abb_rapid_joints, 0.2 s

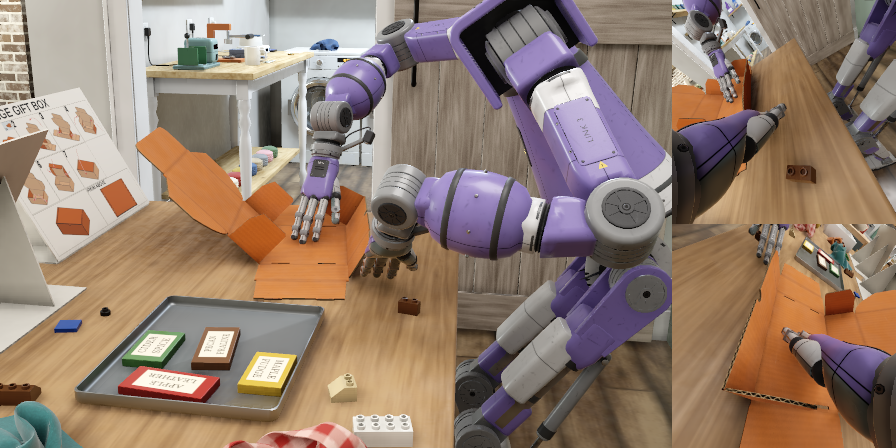R joints 112 48 -116 111 81 -40 -16, 416 -122 793, -3 -23 -97, 18 96 -23, 31, tips 56 104 74, 27 143 97, 4 155 99, -17 145 98. L joints -9 39 20 131 73 -81 -63, 244 261 783, -1 5 -100, -26 96 5, 29, tips 55 -104 74, 26 -141 101, 5 -154 101, -18 -146 97. Torso joints 415. Base. Camera 164 1384 1248, 15 -95 -29, -99 -16 1
T_ROB_R: MoveAbsJ [111.5,47.5,-115.8,110.6,80.7,-40.5,-15.9], vmax, fine, tool0;
T_ROB_R: g_MoveTo 30.6;
T_ROB_R: Set_thumb [55.6,103.7,74.2];
T_ROB_R: Set_index [27.0,143.2,96.8];
T_ROB_R: Set_middle [4.2,155.4,99.5];
T_ROB_R: Set_ring [-17.4,145.0,97.6];
T_ROB_L: MoveAbsJ [-9.4,38.9,20.0,130.9,73.2,-80.5,-63.4], vmax, fine, tool0;
T_ROB_L: g_MoveTo 28.6;
T_ROB_L: Set_thumb [55.4,-103.7,74.4];
T_ROB_L: Set_index [26.3,-140.7,100.5];
T_ROB_L: Set_middle [5.0,-153.9,101.4];
T_ROB_L: Set_ring [-18.3,-145.7,96.9];
Set_torso [415.0];
Set_base [0.0,0.0,0.0];

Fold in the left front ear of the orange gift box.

T_ROB_R: MoveAbsJ [111.7,45.0,-117.0,108.6,80.0,-44.3,-13.5], vmax, fine, tool0;
T_ROB_R: g_MoveTo 16.0;
T_ROB_R: Set_thumb [56.3,103.8,74.1];
T_ROB_R: Set_index [26.8,142.5,97.4];
T_ROB_R: Set_middle [0.7,125.2,123.6];
T_ROB_R: Set_ring [-17.3,144.2,98.4];
T_ROB_L: MoveAbsJ [-3.8,39.1,12.5,133.1,68.9,-81.2,-56.6], vmax, fine, tool0;
T_ROB_L: g_MoveTo 28.7;
T_ROB_L: Set_index [27.0,-143.2,97.2];
T_ROB_L: Set_middle [4.6,-153.5,102.1];
T_ROB_L: Set_ring [-18.2,-146.4,96.3];
